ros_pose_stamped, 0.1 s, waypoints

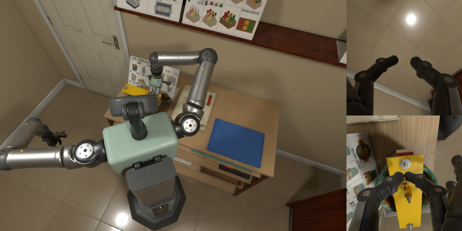R 475 -197 291, -6 3 -100, -76 64 7, 0, tips 0 -9 144, 23 79 145, 0 7 146, -23 79 145. L 420 546 52, 1 1 -100, -99 15 -1, 19, tips 0 19 145, 23 -102 129, 0 -17 147, -23 -103 129. Base. Camera -336 11 1327, 49 -20 -85, -34 -94 3
right_pose: {position: {x: 0.4750, y: -0.1970, z: 0.2909}, orientation: {x: 0.422, y: -0.906, z: -0.028, w: 0.022}}
right_gripper: {position: 0.0000}
right_thumb: {thumb_x: 0.0000, thumb_y: -0.0092, thumb_z: 0.1445}
right_index: {index_x: 0.0230, index_y: 0.0787, index_z: 0.1446}
right_middle: {middle_x: 0.0000, middle_y: 0.0070, middle_z: 0.1463}
right_ring: {ring_x: -0.0230, ring_y: 0.0788, ring_z: 0.1445}
left_pose: {position: {x: 0.4199, y: 0.5455, z: 0.0520}, orientation: {x: -0.651, y: 0.759, z: 0.001, w: 0.005}}
left_gripper: {position: 0.0189}
left_thumb: {thumb_x: 0.0000, thumb_y: 0.0191, thumb_z: 0.1449}
left_index: {index_x: 0.0230, index_y: -0.1024, index_z: 0.1293}
left_middle: {middle_x: 0.0000, middle_y: -0.0174, middle_z: 0.1470}
left_ring: {ring_x: -0.0230, ring_y: -0.1026, ring_z: 0.1290}
base: {forward: 0.0000, left: 0.0000, turn_left: 0.000}

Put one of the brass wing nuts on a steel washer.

right_pose: {position: {x: 0.4724, y: -0.1885, z: 0.2900}, orientation: {x: 0.419, y: -0.907, z: -0.034, w: 0.018}}
right_gripper: {position: 0.0006}
right_thumb: {thumb_x: 0.0000, thumb_y: -0.0028, thumb_z: 0.1415}
right_index: {index_x: 0.0230, index_y: 0.0792, index_z: 0.1444}
right_middle: {middle_x: 0.0000, middle_y: -0.0038, middle_z: 0.1412}
right_ring: {ring_x: -0.0230, ring_y: 0.0785, ring_z: 0.1447}
left_pose: {position: {x: 0.4198, y: 0.5453, z: 0.0517}, orientation: {x: -0.651, y: 0.759, z: 0.001, w: 0.006}}
left_gripper: {position: 0.0184}
left_thumb: {thumb_x: 0.0000, thumb_y: 0.0187, thumb_z: 0.1448}
left_index: {index_x: 0.0230, index_y: -0.1024, index_z: 0.1298}
left_middle: {middle_x: 0.0000, middle_y: -0.0175, middle_z: 0.1470}
left_ring: {ring_x: -0.0230, ring_y: -0.1033, ring_z: 0.1282}
base: {forward: -0.0005, left: -0.0002, turn_left: 0.000}
